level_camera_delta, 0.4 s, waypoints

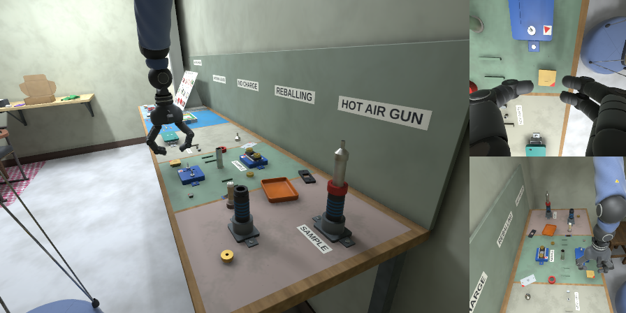R -251 323 835, -1 100 0, -93 -1 -37, 47, tips 0 -36 162, 15 33 160, -15 33 160. Base. Camera 383, -2 39 92, 100 6 0

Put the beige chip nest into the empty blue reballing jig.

R499502500500500500501t500501497i500501500m500501500 B501500500
